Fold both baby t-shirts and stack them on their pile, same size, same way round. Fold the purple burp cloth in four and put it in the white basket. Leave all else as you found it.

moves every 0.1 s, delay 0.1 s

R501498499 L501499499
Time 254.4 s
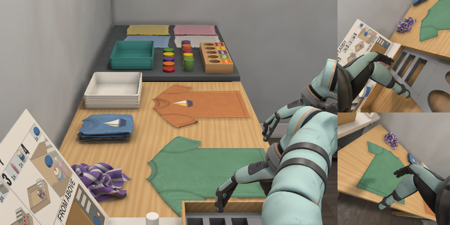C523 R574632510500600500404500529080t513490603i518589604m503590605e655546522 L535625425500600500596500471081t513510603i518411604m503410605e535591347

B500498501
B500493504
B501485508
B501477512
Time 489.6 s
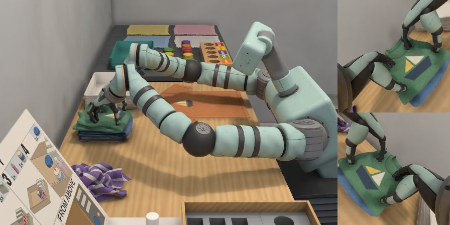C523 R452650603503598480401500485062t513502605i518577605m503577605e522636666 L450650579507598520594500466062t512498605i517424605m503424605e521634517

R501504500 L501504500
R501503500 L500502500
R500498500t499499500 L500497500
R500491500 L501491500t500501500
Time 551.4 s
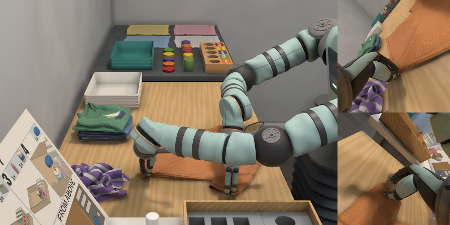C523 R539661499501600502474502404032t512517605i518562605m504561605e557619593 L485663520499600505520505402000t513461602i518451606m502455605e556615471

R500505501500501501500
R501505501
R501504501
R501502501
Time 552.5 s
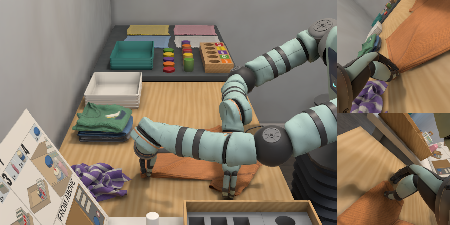C523 R539663500500600502472502404031t512517604i518561605m504561605e558621593 L485663520499600505520505402000t513461602i518451606m502455604e556615471

R501502503t503526492i500484496m500492498
R501502502t503525491i499485495m500491497
R501500502t503524489i499484494m500490497
R502499503t502518491i499487495m500492498
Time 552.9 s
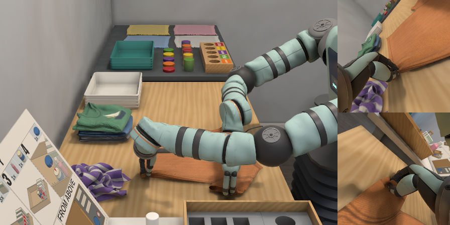C523 R539664500500600501472501404001t514536600i517548602m504552602e558621594 L485663520499600505520505402000t513461602i518451606m502455604e556616471

R502499503t502516492i500487495
R501499503t502518491i500485494m500495499
R501499503t502516492i500485494
R501499503t502519490i499483493m500495499
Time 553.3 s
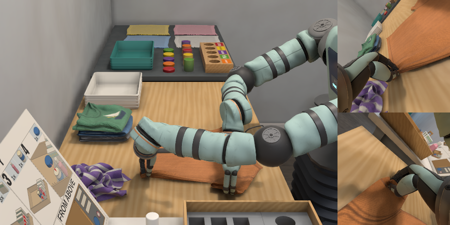C523 R539664501500600501472501404000t514538600i517549603m504547602e558621595 L485663520499600505520505402000t513461602i518451606m502455604e556616471

R501499503t502518491m500495499
R502499503t503521489i500481492m500494498
R502500503t504522487i502480491m500493497
R501500503t504523487i501479491
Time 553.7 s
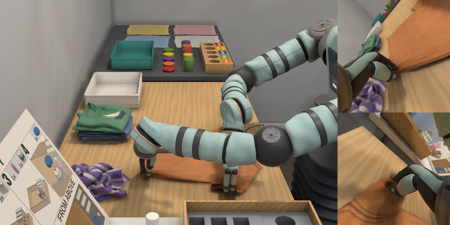C523 R540663502500600501472501404000t514538601i517549604m503546603e558621596 L485663520499600505520505402000t513461602i518451606m502455604e556615471

R501500503m501493497
Rt503523487
R501500502i497479489m501493497
hold
Rt503523486m500492497
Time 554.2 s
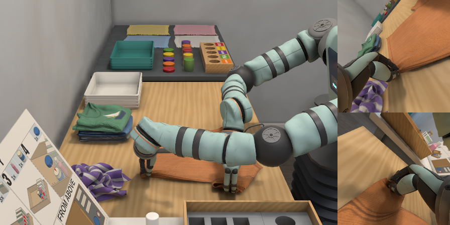C523 R540663503500600501472501404000t514539601i519548605m504545603e558621597 L485663520499600505520505402000t513461602i518451606m502455604e556615471

hold
Ri497478489
Rt503524486
hold
Rm501493496
R501498502t504524485i497477489m501492496
R501494503500499500500 L501497501499500500500
R501489503500498500500m502492496 L500496501498500500500
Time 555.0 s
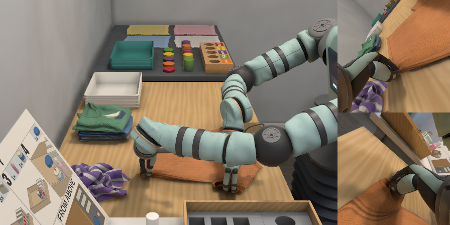C523 R540663503500600501472501404000t513540601i519548605m502544603e558621597 L485663520499600505520505402000t513461602i518451606m502455604e556616471

R501486503499498500500t504525485i497477488 L500496501497500500500
R502484505499497500500m502492496 L501495502497500500500
R502483510498496500500 L502494504496500501500
R501482514497496501500 L502493506495500501500i498526486
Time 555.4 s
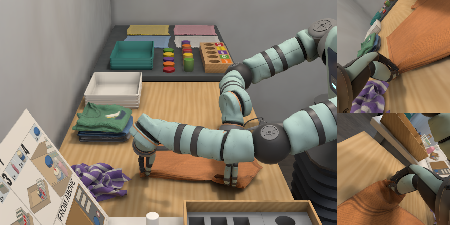C523 R540658504500600500475500403000t514540601i519548605m504544604e557619599 L484662520499600502520502402000t513461602i518451606m502455604e555614472

R502482515497496501500i497476488m500491495 L502493507495500501500
R502483516497495500500 L502493508495500502500
R502485517496495500500 L502494507495500502500
R502486519495496500500t504526484 L503495508495500501500
